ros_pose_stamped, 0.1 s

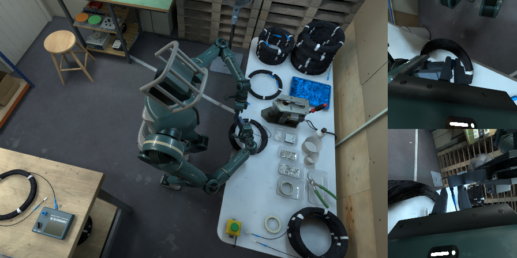R 375 165 835, -40 87 -27, -1 29 96, 24. L 352 172 840, 2 -47 -88, -3 88 -47, 8. Base. Camera 276 -542 2053, -11 43 -90, 97 24 0
right_pose: {position: {x: 0.3752, y: 0.1651, z: 0.8349}, orientation: {x: 0.125, y: -0.787, z: -0.582, w: 0.164}}
right_gripper: {position: 0.0239}
left_pose: {position: {x: 0.3524, y: 0.1718, z: 0.8403}, orientation: {x: -0.016, y: 0.970, z: -0.244, w: 0.005}}
left_gripper: {position: 0.0085}
base: {forward: 0.0000, left: 0.0000, turn_left: 0.000}

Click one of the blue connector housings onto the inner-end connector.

right_pose: {position: {x: 0.3755, y: 0.1652, z: 0.8347}, orientation: {x: 0.126, y: -0.786, z: -0.582, w: 0.164}}
left_pose: {position: {x: 0.3519, y: 0.1716, z: 0.8402}, orientation: {x: -0.016, y: 0.969, z: -0.245, w: 0.006}}
left_gripper: {position: 0.0000}
base: {forward: 0.0002, left: 0.0000, turn_left: 0.000}
